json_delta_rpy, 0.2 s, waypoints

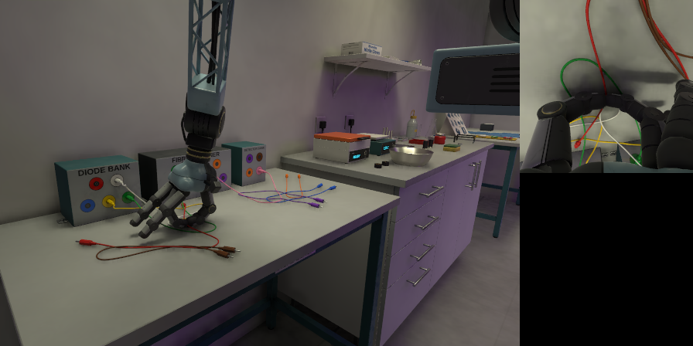R 693 250 6, 15 14 -98, 16 97 17, 0, tips 0 -11 157, 30 118 163, 0 6 161, -30 118 163. Camera 68 702 330, 62 -74 -24, -76 -65 2

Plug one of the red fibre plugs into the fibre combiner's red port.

{"arm": {"position": {"x": 0.0, "y": -0.2, "z": -0.3}, "thumb": {"thumb_x": 0.0, "thumb_y": 16.0, "thumb_z": -11.0}, "index": {"index_x": 0.0, "index_y": -8.0, "index_z": 6.0}, "middle": {"middle_x": 0.0, "middle_y": -27.0, "middle_z": -21.0}, "ring": {"ring_x": 0.0, "ring_y": -8.0, "ring_z": 6.0}}}
